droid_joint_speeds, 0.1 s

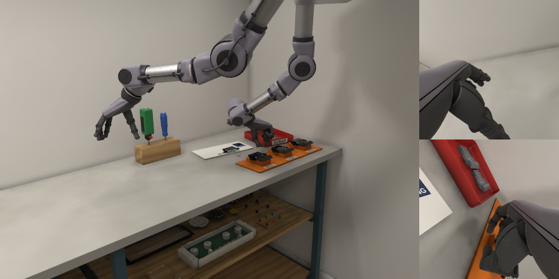R joints -7 9 63 -12 -96 124, 156 -421 834, -33 16 -93, -62 -78 8, 11, tips 15 28 109, 23 65 110, 5 43 74, -11 40 66, -27 38 59. L joints 29 -15 55 160 49 -169, 623 5 996, 0 0 -100, -100 0 0, 96, tips 15 12 123, 26 -105 124, 5 -106 125, -16 -106 122, -40 -102 103. Torso joints 788. Base. Camera 114 1005 1298, 19 -94 -29, -98 -19 -3

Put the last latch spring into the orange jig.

[0.26, 0.04, -0.49, 0.19, 0.17, 0.25, 0.89, 0.000, 0.000, 0.000, 0.000, 0.000, 0.000, 0.000, 0.000, 0.000, 0.000, 0.000, 0.000, 0.000, 0.000, 0.000, 0.01, 0.00, -0.01, 0.00, 0.00, 0.00, 0.00, 0.000, 0.000, 0.000, 0.000, 0.000, 0.000, 0.000, 0.000, 0.000, 0.000, 0.000, 0.000, 0.000, 0.000, 0.000, 0.000, 0.000, 0.000, 0.00]
